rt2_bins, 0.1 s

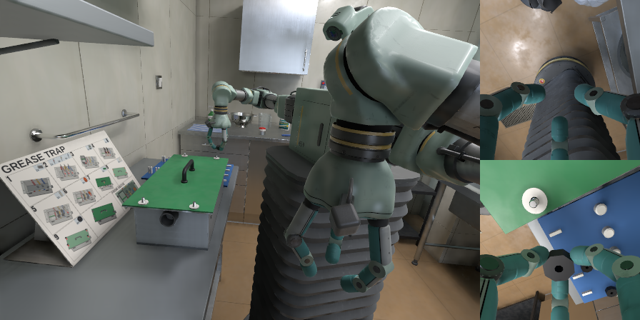R 299 -433 193, 0 0 -100, 30 -96 0, 25, tips 0 -21 146, 17 10 146, -18 10 146. L 287 408 276, 0 0 -100, 99 -17 0, 34, tips 0 25 147, 21 -13 146, -22 -13 147. Base. Camera 469 618 492, -24 -92 -32, -97 23 7

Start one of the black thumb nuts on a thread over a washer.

0 131 137 133 128 128 136 236 128 128 128 128 128 128 128 128 128 128 128 128 128 128 128 194 128 128 128 128 128 128 128 128 128 128 128 128
